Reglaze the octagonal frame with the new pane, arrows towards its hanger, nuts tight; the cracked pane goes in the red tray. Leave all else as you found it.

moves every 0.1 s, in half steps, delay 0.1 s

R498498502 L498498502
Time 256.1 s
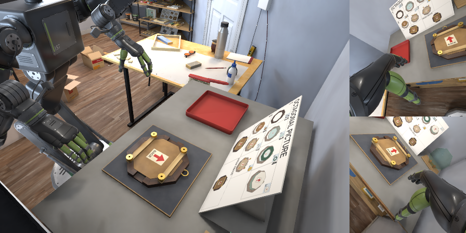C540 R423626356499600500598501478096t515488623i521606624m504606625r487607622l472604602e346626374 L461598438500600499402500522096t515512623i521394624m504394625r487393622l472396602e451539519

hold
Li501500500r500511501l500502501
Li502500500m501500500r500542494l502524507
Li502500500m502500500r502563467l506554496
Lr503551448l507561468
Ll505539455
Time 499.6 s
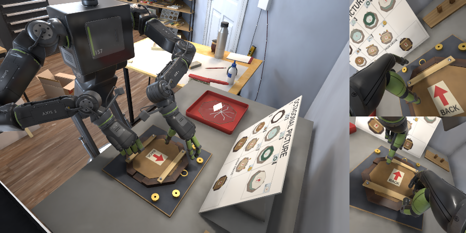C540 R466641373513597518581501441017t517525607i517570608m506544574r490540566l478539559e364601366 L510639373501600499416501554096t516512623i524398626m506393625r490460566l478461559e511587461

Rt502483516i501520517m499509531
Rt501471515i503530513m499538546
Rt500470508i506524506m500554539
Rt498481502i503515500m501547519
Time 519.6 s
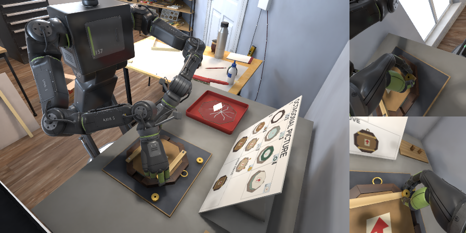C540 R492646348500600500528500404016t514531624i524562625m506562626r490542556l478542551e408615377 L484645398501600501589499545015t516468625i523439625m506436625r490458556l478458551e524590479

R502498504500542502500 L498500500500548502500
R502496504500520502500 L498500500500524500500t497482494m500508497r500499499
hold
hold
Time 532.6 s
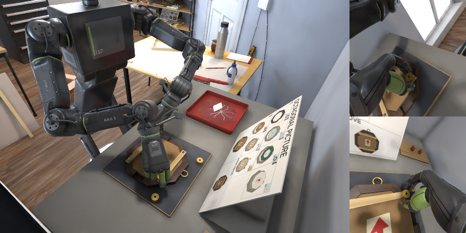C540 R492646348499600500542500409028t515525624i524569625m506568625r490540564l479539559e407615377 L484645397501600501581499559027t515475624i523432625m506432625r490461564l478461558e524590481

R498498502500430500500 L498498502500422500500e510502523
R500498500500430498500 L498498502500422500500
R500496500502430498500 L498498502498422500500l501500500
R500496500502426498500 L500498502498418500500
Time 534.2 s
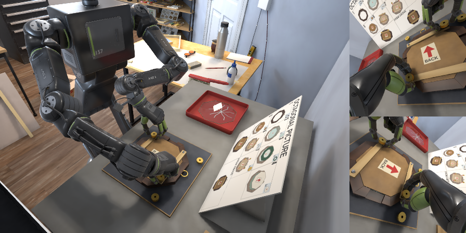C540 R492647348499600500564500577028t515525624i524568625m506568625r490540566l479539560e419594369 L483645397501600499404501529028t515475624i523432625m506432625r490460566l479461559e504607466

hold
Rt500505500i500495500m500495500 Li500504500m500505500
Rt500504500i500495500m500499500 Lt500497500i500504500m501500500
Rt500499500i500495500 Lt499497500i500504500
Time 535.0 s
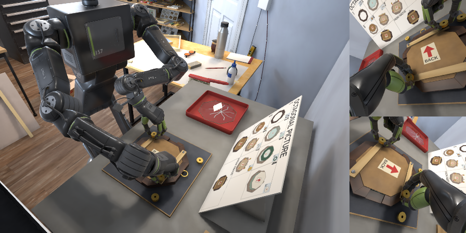C540 R492647348499600500565501576018t515530624i524562625m506564625r490540565l479539559e419594369 L483645397501600500404501529018t515470625i524438626m507435626r490460566l479461559e504607466

Ri499494498m499493497r500500497 Lt501489496m499507497l501500497
R500496504500504500500t501512497r500500497l501501497 L500498504500504500500t501489497i499506498m500508497r500500497
R500496504498526500500 L500498504500528500500r500500497l501500498
R498496504498554500500t501513496i499493498m500493498r500500497l500500498 L500498504500558502500l500500498
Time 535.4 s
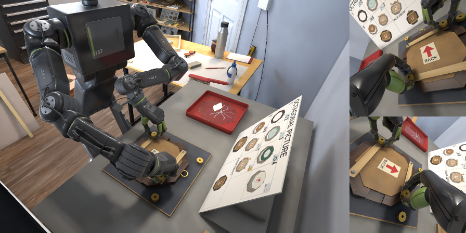C540 R492647348499600500567501574016t515531624i524562625m506563625r490540561l479539555e418594369 L483645397501600500405501532016t516469624i524439625m506436625r490460562l479460556e504607466

R498498504500578500500r500501497l500500498 L499500506500586502500r500500497l500500498e564472555
R498498504500594500500t502515496i498492498m500492498l500500498e422552500 L499500506500604500500m500506498l500500498
R500498504500600500500t502516495m500491497r500501498l500501498e438554511 L501500506500610500500t500487496i499506498m500507497r500499497l500499498
R500498504500600498500 L501500506500610500500t499485495i499508497m499508497l500499498
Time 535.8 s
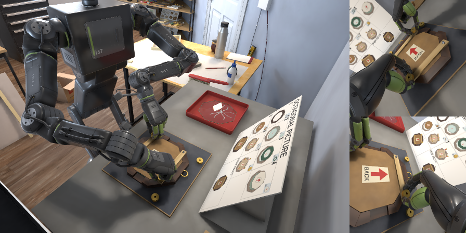C540 R492647348498600500597502524016t514532624i524562625m506563626r490541558l479540553e403604368 L483645397501600500445500583016t517469624i523439625m506437625r491460559l479460554e516601476

R500498504500594498500i498491497m500491496r499501499l500501499 L501500506500602502500t499484495m499509497l500499498e543456549
R500498502500584500500t503516495l500501499 L502500504500592502500r499499499e533446528
R500498502500578500500 L502500504500586502500l500499499
R500498502500574500500r500501499l500501499 L502500504500580502500r499499499
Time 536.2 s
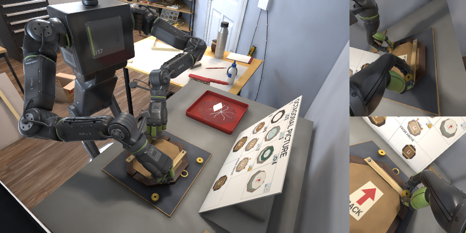C540 R492647348499600500591501459016t515531624i524562625m506562625r490542557l478541551e396611371 L483645397501600501515499599015t517468624i524439625m506437625r490459557l479459551e526591486

R500498504500570500500 L502500502500576502500
R500498504500570500500 L502500502500576502500
R500498504500572502500 L502500502500578500500r500498499
R502498504500574502500 L502500502500582500500
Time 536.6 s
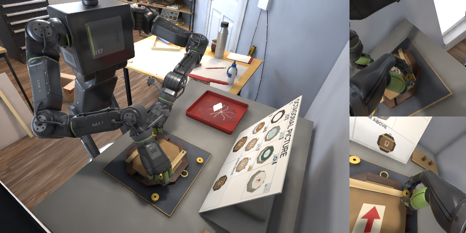C540 R492647348500600500558500419016t515531624i524562625m506562625r490542556l478542551e402615375 L483645397501600501566499575015t517468624i524439625m506437625r490458556l478458551e527586484

R502498504500574502500 L502500502500584502500e463532450
R500498504500566500500 L500500502500574502500
R500498504500554500500 L498500502500560502500
R500498504500532502500 L498500502502536500500
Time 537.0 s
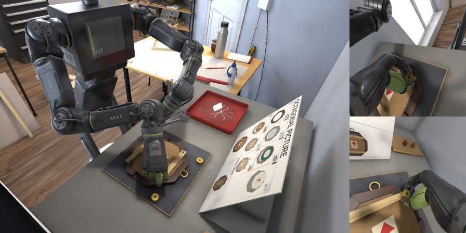C540 R492647348500600500516500401016t515531624i524562625m506562625r490542556l478542551e413617382 L484645398500600500594500534015t517469624i524439625m506437625r490457556l478458551e521591476

hold
Lt498484495
R500498504500500500500
L498500502500502500500
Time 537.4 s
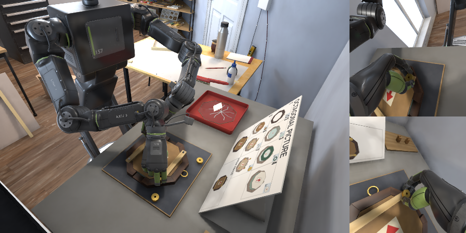C540 R492647348499600500502500400016t515532624i524562625m506563625r490542556l478542551e417616383 L484645398500600500598500518015t517469624i524439625m506438625r490457556l478458551e518591472

hold
L498500502500500500500
Rt501513496i499493498m500493498r500501500 Lt498487496i499506499m500506498
Rt501505499i499497499m500497499 Lt499495499i500502500m500502500
R500496502t500499500i500501500m500501500r500499500 L498498502t500501500i500499500m500499500
R500496502500492500500t500497500i500503500m500503500r500499500 L500498502500492500500t500503500i500497500m500497500
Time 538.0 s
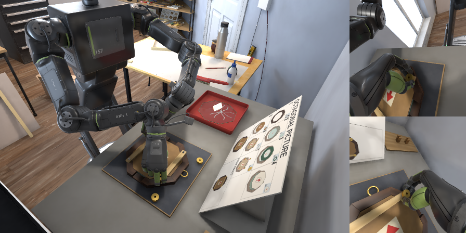C540 R492647349499600500502500400017t515531624i524562626m506563626r490543556l478542551e417616384 L484645398500600500598500518017t517470624i524439625m506437626r490457556l478458551e518591472

R498496502500480500500t500495500i500505500m500504500 L500500502502480498500t500504500i500495500m500495500
R498496502500454500500t500495500i500506500m500505500r500499502l500499501 L500498502502450498500i500496500
R496494502500428500500i500504500r500499506l501498505 L500494502500422500500r500501501l500500501
R496494502500420500500t501499500i500501500m500501500r500499505l500498504 L500494504498410500500t499501500i500498500r500502504l501502503
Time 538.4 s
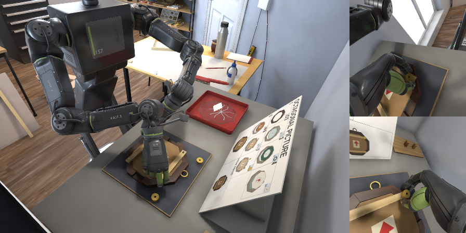C540 R492646349499600500526500403027t514526624i524568626m506568626r490541557l478541551e413617382 L484645397501600501590498543025t517474624i524434625m506433626r490457556l478458551e521591475

R496494502500424500500l501498504 L498494504498416500500r500501503l501503503
R498496500500428500500r500500502l500499505 L496496502500422502500r500503504l501502503
R498498500500428500500r500500502 L498498502500422502500i500499500r500501505l501502503
R498498500500428498500r500500502 L498498502500420500500l500499504
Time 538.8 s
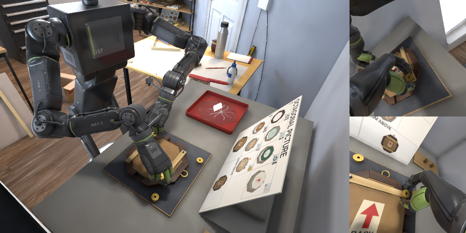C540 R492646349499600500573501432028t515525624i524568626m506569626r490541562l478539558e401616375 L484645397501600501549499587027t516474624i524433625m506432626r490460560l479461555e527590486

R498496500502428498500r500500502 L500498502500420500500t499501500r500499503l500499503
R498496500502422500500r500500502 L498498500498412500500r500500502l500499503
R500496500500412500500r500500502l501500500e505462474 L498498502500402498500r500500502
R500496500500406498500 L498498500500394500500
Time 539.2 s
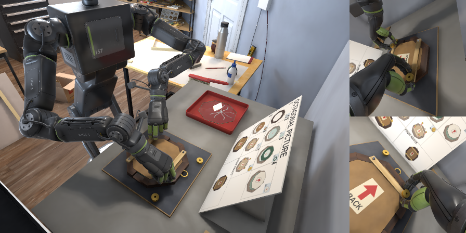C540 R492646349498600500598502482028t515525624i524568626m506569626r490541565l478539559e396611371 L484645397500600500489500599028t515475624i524432625m506432626r490460564l479461559e525594486

R498496498500406498500 L500498500500394500500r500500501
R500498502502406500500 L500498500500396498500
R502498502500410500500 L500500500500402498500
R502500502500418500500 L500502502500408498500
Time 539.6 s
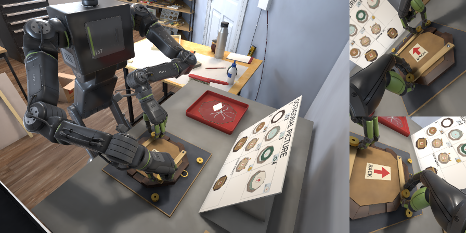C540 R491647348499600500587501549028t515525624i524568626m506569626r490541566l479539559e405603368 L483644397500600499423501564028t515475624i524432625m506432626r490460566l479461560e514603475

R500500504500440500500 L498502504502432498500e447514454
R497496506500472500500 L498500504502468498500
hold
R498498504498500500500
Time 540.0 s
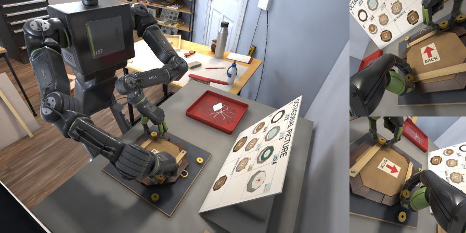C540 R492647348499600500565500576028t515525624i524568626m506569626r490541566l479539559e419595370 L484645397501600499404501529028t515475624i524432625m506432626r490460566l479461560e504607466

L498498504
hold
R500498502500500500500
R500496504t500505500i500494500m501494500 Lt500495500i500504500m501506499
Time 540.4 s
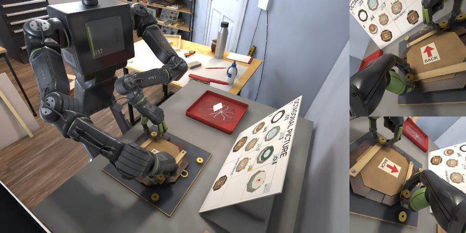C540 R491647348499600500565501576028t515525624i524568626m506569626r490541566l479539559e418595370 L483645397501600500404501529028t515475624i524432625m506432626r490460566l479461560e504607466

hold
Ri500494500m500494500 Li500504500m500506500
Ri500494500m500499500 Lt500496500i500505500m500499500
Ri499498500m500498499 Lt500501500m500499499
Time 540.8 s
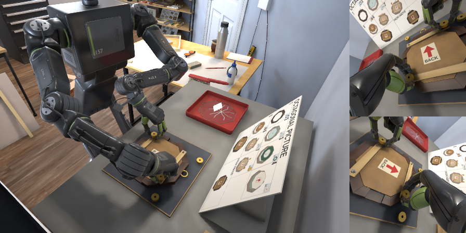C540 R492647348499600500565501576019t515529625i524563626m506564626r490541566l479539559e418595370 L483645397501600500404501529020t515471624i524436625m506436626r490460566l479461560e504607466

Rt500508498i499496499m500495498r500500499l500500499 Li500505500
R498498502t501514496i498494498m499492497r500500497l500500497 Lt500496499i499502500m500505499
Rt501512496m499493497l501500497 Lt501489497i499504498m500508498r500500498l500500498
R500498502500506500500t501511497r500500497 L500498504500506502500r500500497
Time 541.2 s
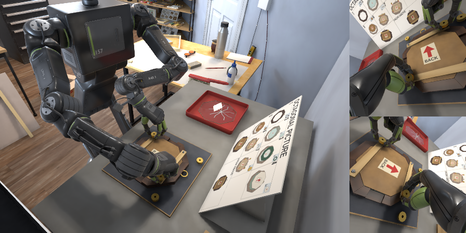C540 R492647348499600500565501576017t515531624i524562626m506563626r490541564l479539558e418595370 L483645397501600500404501529018t515470624i524439626m507435625r490460566l479461560e504607466

R500498504500530500500i499494497r500500497l501501497 L500500504500532500500t501489497i499505498m499507498l501500497
R498498504498556500500 L500500504500562500500r500500497
R498498504498580500500t501513496i499493497r500500497l500500498 L501500506500588500500r500500497l501499498e564474555
R498498504500596500500t502515495i498492497m500492497r500500497l500500498 L501500506502604500500t499487496i499506498m500508497l500500498
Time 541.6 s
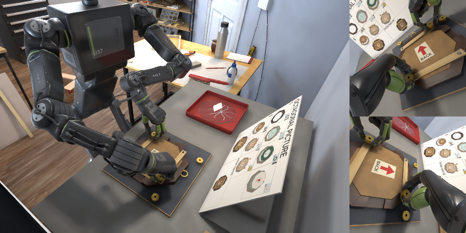C540 R492647348499600500579501561016t515531624i524562625m506563625r490540561l479540555e411600369 L483645397501600500414501551016t516469624i524439625m506436625r490460562l479461557e509606470

R500498504500600498500l500500498 L501500506502608500500t499485496i499507498m500508497r500500497l500500498
R500498504500596498500r499501498l500501498 L501500506500606502500m500509497l500500498e556458562
R500498504500588498500e480530514 L502500504498598502500r500499497l500499498
R502498504500584500500 L502500504500592502500t498485495l500499498e535446528
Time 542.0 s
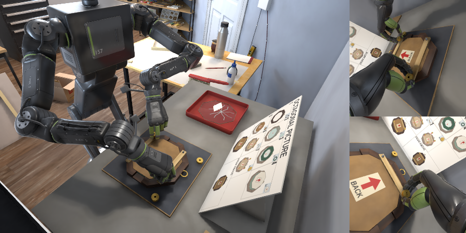C540 R491647348499600500599501487016t515532624i523562625m506563625r490541557l479540552e396608368 L483645397501600501482499598015t517468624i524439625m506437625r490460559l479460554e522598483

R502496504500580500500r500501499l500501499 L502502504500586502500
R502498502500574500500 L502500504500582502500t497485495m500509496r500499499l500499498
R500498502500570500500 L504500502500576502500
R500498504500568500500r500501499l500501500 L504500502500574502500
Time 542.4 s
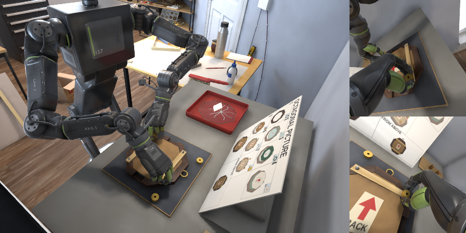C540 R492647348500600500577500436016t515531624i523562625m506562625r490542556l478541551e398613372 L483645398501600501543499590015t516468624i524439625m506436625r490458557l478459551e527588486

R500498504500570500500 L502500502500578500500r499499499
R502498504500574502500 L502500500500582500500
R502498504500576502500 L500500500500582502500e463530450
R502498504500568500500 L500500500500574502500
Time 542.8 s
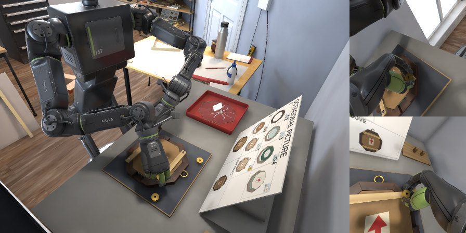C540 R492647348500600500534500406016t514531624i523562625m505562625r490543556l478542551e407617378 L484646398501600501586499552015t516468624i524439625m506437625r490458556l478458551e525588481

R502496504500554500500 L498500500500560502500
R500496504500530502500 L498500500500536500500
R500498504500510502500 L498498502500514500500
hold
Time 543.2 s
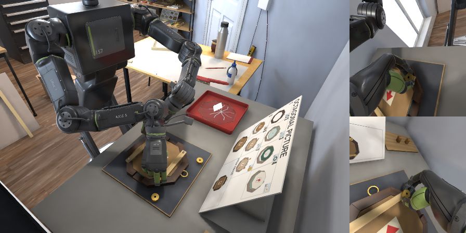C540 R492647348500600499502499400016t514531624i523562625m505563625r490543556l478542551e417616383 L484646398500600500598500518015t516468624i524440625m506437625r490458556l478458551e519591472

Lt497485495i499506498
Rt502511497i499493498m500493497 Lt497488496i499504498m500507497
R500496504t501504499i500497499m500497499 Lt499495499i500502500m500503499
Rt500499500i500501500m500501500 Lt500501500i500499500m500499500
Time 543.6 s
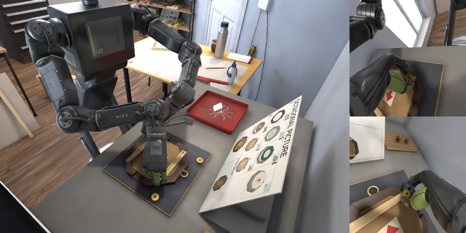C540 R492647348499600499502499400016t515531624i524562625m505563625r490543556l478542551e417616383 L484646398500600500598500518016t516469624i524440625m506437625r490458556l478458551e518591472

R500496502502492500500t500497500i500503500m500503500 L498498500500492500500t500503500i500497500m500497500
R498496502502480500500t500496500i499503500m500503500 L500498500500480498500t500504500i500495500m500495500
R498496502500454500500e461500474 L500498502500450498500
R496494502500430500500t500499500m500501500 L500496502500422500500m500499500
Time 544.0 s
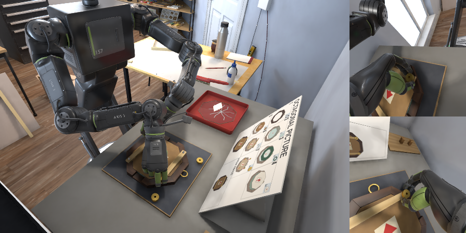C540 R492647349499600500509500400022t514529624i524565625m505566626r490543556l478542551e416616382 L484645397501600500597499524022t516472624i524437625m506434625r490458556l478458551e519591473

R496494502500420500500i500501500m500502500r500499501l500499501 L500494504500412502500i500497500r500500503l500502504
R498494502500422498500t500499501i500502500r500497503l500500503 L498494504500416502500t499501500m501500500r500501504l500501503
R498496500500426498500m501501500r500498506l500499504 L498496504500420500500i499498500r500502507l501502506
R498498500500428500500t501498500l501498506 L498498502500420500500m500499500r500501504l501501504e506506521
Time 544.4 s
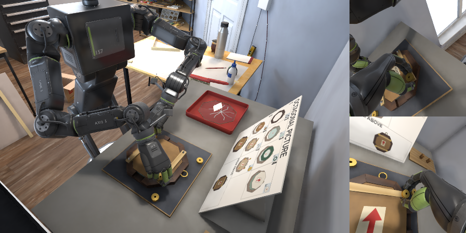C540 R492646349499600500564501423026t514527624i523567625m505568626r490540558l478542553e403615376 L484645398501600501561499579026t516474624i524432625m506432625r490458559l478460554e526590484

R498498500500428500500t501499500r500500503 L498498500498420500500r500499503l500500503
R498498500500428500500r500500502l500500502 L498498502498418500500r500500502l500500502
R498498500502422500500r500500502l500500502 L500498502500412500500r500501503
R500498502502412498500r500500502e503462476 L500498502500402500500
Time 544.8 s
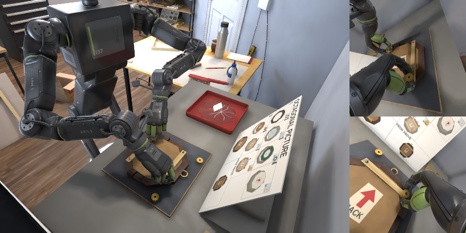C540 R492646348498600500594502466028t515525624i523568625m506568626r490540563l478540558e396611371 L484645397501600500506500600027t515474624i523432625m506431625r490459564l478461558e526593487

R498498500500406498500r500500502 L500498500500396500500l501500501
R498496498500404498500r500500502 L498498498500394498500
R500496502502406500500 L498500500502394498500e437532427
R502496502500410500500l501499500 L500498502500400498500
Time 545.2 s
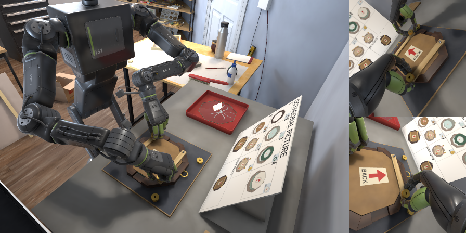C540 R491647348499600500594501533028t515525624i523568625m506568626r490540565l478540559e400604367 L483645397500600500436500577027t515474624i523432625m506431625r490460566l479461559e517602479

R502500502500416500500 L500500502500406498500
R500500504500438500500i501500500 L498500504502432500500
R499498506500472500500 L497500506502468500500
R498496504498494500500 L500500504502492498500
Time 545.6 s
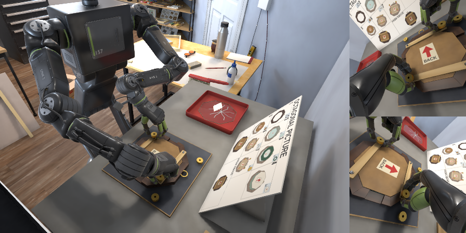C540 R492647348499600501565500576028t515525624i524568625m506568626r490540566l479539559e418595369 L483645397500600499405500530027t515474624i523432625m506431625r490460566l479461559e504608467

hold
hold
Rt500501500i500499500m500498500 L500498504t500499500m500501500
Rt500505500i500496500m500494500 Lt500495500i500504500m500504500
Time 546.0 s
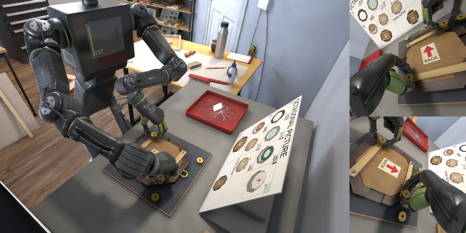C540 R491647348499600500565501576028t515525624i524568625m506568626r490540566l479539559e418595369 L483645397501600500404501529027t515474624i523432625m506431625r490460566l479461559e503608466

R500498504
Rt500505500i500495500m500494500 Lt500495500i500504500m500504500
Rt500501500i500495500m500499499 Lt500499500i500504500m500505500
Rt500499500i500495500 Li501500500m501500500
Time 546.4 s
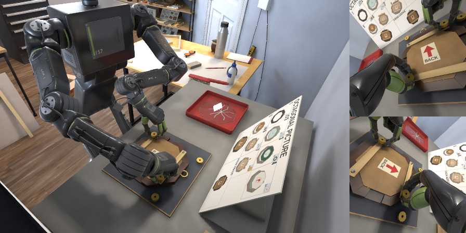C540 R492647348499600500565501576020t515529625i524564625m506563626r490540566l479539559e418595369 L483645397501600500404501529020t515470625i524435625m506435625r490460566l479461559e503608466

Rt500505499i499499500m500496499 Lt500493498i500503499m500502499r500500499
Rt501511497i499497499m500493498r500501498l500501498 Lt501486496i499505498m500505497r500500497l500500497
Rt501514496i498496498m500492498r500500497l501500497 Lt501483495i498508498m499508497
R498498504500516500500i499495498l501500497 L500498502500518500500r500500497l501500497
R498498504500542500500i499494498m499492497r500500497l501500497 L502500504500546500500t502484495i499508498m500508497r500500497l501499498e539484528
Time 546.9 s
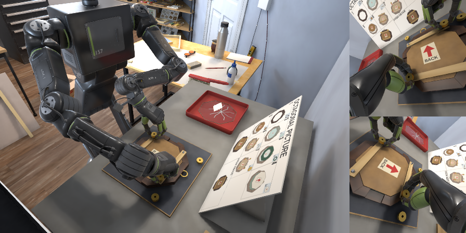C540 R492647348499600500565501576017t515530624i524562626m507563626r490540565l479539558e418595369 L483645397501600500404501529017t515469624i524437625m506436625r490460564l479461558e503608466

R498498504500568500500r500500497 L502500504500574500500l501499498
R498500504500586500500t502513496i499493498m499491496l500500498 L502500504500596500500r500500497l500500498
R500498504500596500500t502516495i498492497m500490496r500500497l500500498 L502500504500604500500l500500498e569466570
R500498504500596500500l500500498e443534504 L502500504500606502500t500484495r500499497l500500498
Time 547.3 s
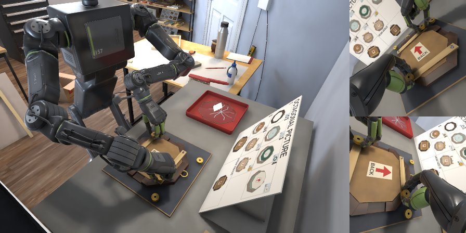C540 R491647348499600500592501540016t514531624i524562625m506562626r490540561l479539555e404603367 L483645397501600500430501571016t516468624i524438625m506437625r490460561l479460554e514604475

R500498504500592498500t503516495r500501497l500501498 L502500504500602502500
R500498504500586498500 L500500504500596502500r500499498l500499498e538454538
R500498504500582500500 L500500504500590500500e530446519
R502498504500578500500r499501499l500501499 L500500504500584502500
